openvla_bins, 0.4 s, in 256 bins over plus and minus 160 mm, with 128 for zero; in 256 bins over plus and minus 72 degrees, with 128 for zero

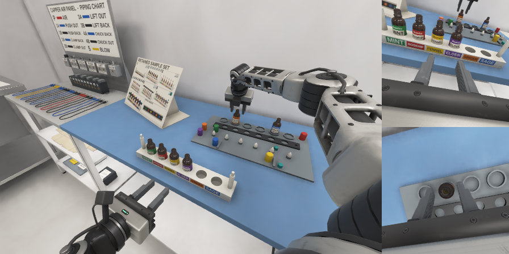R 226 -81 740, 20 56 81, 88 26 -40, 43. L -92 171 428, 49 -32 81, 87 27 -41, 41. Base. Camera 423, 0 -84 -55

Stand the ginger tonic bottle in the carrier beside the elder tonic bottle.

128 143 138 128 128 128 100 128 128 128 128 128 128 95 128 128 128
